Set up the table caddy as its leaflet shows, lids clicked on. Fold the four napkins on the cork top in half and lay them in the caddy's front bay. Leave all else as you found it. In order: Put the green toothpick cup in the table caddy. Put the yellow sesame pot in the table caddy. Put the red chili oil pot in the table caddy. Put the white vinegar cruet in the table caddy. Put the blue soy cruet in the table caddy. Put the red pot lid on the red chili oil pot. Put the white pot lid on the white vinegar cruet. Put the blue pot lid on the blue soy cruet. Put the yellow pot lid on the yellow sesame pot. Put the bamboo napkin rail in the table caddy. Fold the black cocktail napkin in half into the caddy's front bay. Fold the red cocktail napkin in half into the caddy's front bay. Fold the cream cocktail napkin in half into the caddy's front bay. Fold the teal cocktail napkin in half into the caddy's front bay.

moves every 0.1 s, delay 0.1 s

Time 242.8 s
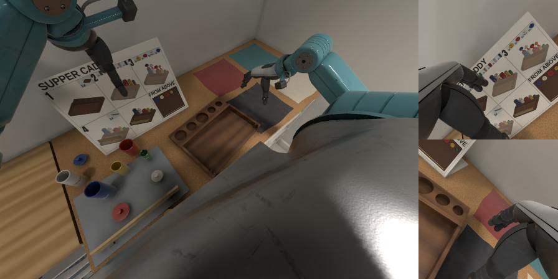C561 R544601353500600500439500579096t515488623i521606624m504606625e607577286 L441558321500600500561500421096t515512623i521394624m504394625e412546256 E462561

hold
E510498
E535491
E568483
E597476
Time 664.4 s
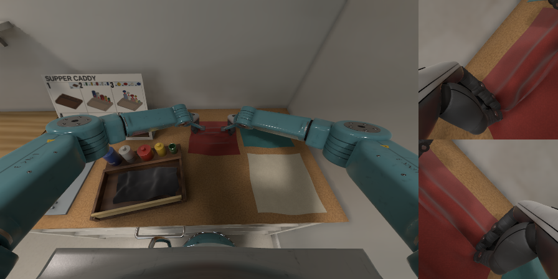C552 R528637366499600501491499600000t516533624i521545624m504548623e582567293 L482637368501600501482501402000t517465623i521452624m505459622e425565297 E500552

Rt504537483i497479488m501491496 Lt503468484i497522488m501506496
Rm501490495
hold
Rt504537482 Lt503467484i497522488
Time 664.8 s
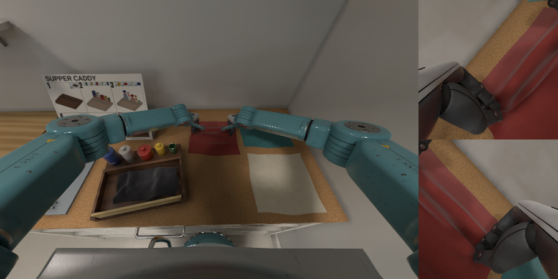C552 R528637366499600501491499600000t516533624i521545624m505547624e582566293 L482637368501600501482501402000t517465623i521453625m504459622e425565297 E500552

Rt504538483
hold
Rt505536483
Rm501493496 Li497523487
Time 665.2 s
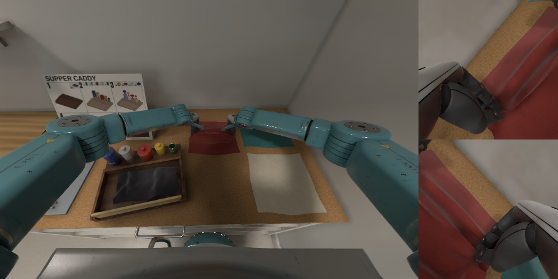C552 R528637366499600501491499600000t515536624i521546624m504544622e582566293 L482637368501600501482501402000t517464623i521453625m504459623e425565297 E500552

hold
Rt505535482
hold
Rt506533483
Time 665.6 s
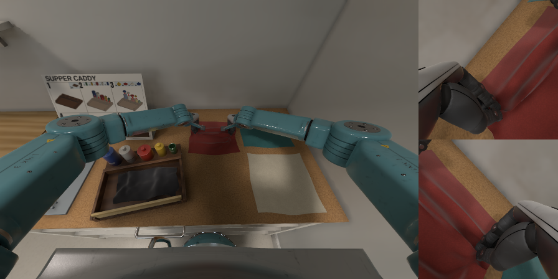C552 R528637366499600501491499600000t513538623i521545624m505545624e582566293 L482637368501600501482501402000t517464623i521453625m504459623e425565297 E500552

Rm501489494
Ri497484490
hold
hold
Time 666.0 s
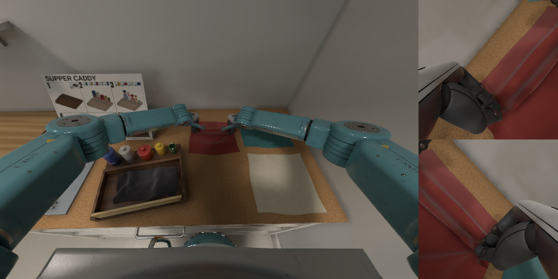C552 R528637365499600501491499600000t511543622i520540621m503548625e582567293 L482637368501600501482501402000t517464623i521453625m504459622e425565297 E500552

Rt508527486
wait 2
R501501500t507524488i498486492m502489494 L499501499t503469485i497522488m501506496
R501497500t507521489i498488492 L499498499t502472488i497520490m501505497
R501492500t507519490i498488493m502490494 L500493500t502474489i498519491
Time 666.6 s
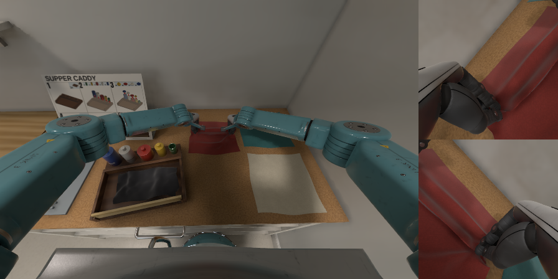C552 R528637365500600501491499600000t512546621i520541622m503548625e582567293 L481637368501600501482501402000t517464623i521453625m504459623e425565297 E500552

R500488500t506518492i498489494m500489494 L501488500i497518491m501504498
R500487500t506517492m501490494 L500486500t502475490
R500487500i498490495 L499487500t502476490i498516492m501503498
R500490500t505516493 L500490501t502476491
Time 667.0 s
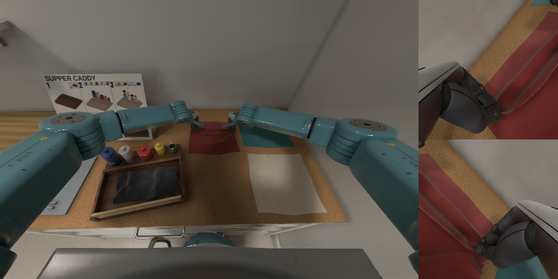C552 R528632365500600501491499600000t512546621i521541622m508550627e584564293 L481632368500600501482501402000t516464624i521454624m504459623e423562298 E500552

R501494500e501493502 L500494500t502477491
Rt505515493i499494496m497492494 Li498516492
L500499500t502478491
Rm497492494 Li498516492
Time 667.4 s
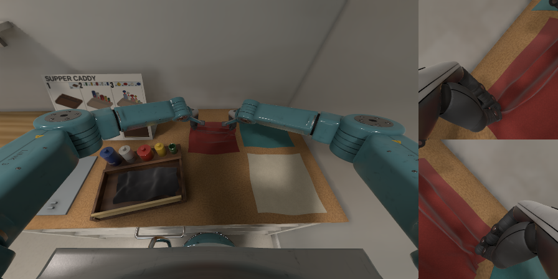C552 R528630365500600501491499600000t512546621i520542622m508551627e584562294 L481630368500600501482501402000t516463624i521453625m504458623e423561298 E500552

Rt506507497i502498499m498494496
Rt505499500i504503502m499497498
Rt504496501i503505503m500500499
R500499500t502484503i504519505m499512502 L500499500
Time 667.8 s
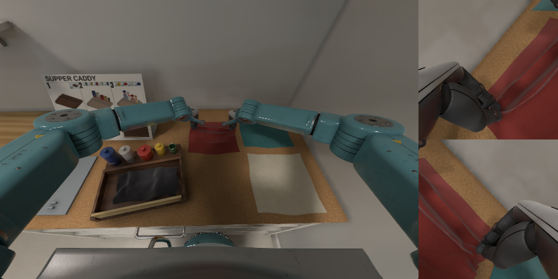C552 R528630365500600501491499600000t511546621i521543623m503552626e584562294 L481630368500600501482501402000t516463624i521453625m504457623e423561298 E500552

R501498500t501471503i503532504m499522502 L500498500
R501498499t501469502i503532503m500522500 L500496500
R502498499t501480501i501522499 L500494499t502479491
R503497499i498511498m501510498 L500492499
